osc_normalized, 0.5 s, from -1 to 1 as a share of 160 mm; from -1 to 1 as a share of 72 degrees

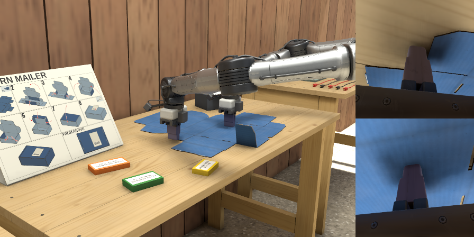R 580 -12 15, 0 0 -100, -2 -100 0, 0. L 670 254 21, 1 0 -100, -3 -100 0, 0. Camera -55 1379 451, 51 -82 -26, -85 -53 0

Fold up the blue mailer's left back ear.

[0.000, 0.000, 0.000, 0.000, 0.000, 0.000, 1.00, 0.000, -0.065, -0.047, 0.000, 0.000, 0.000, 1.00]
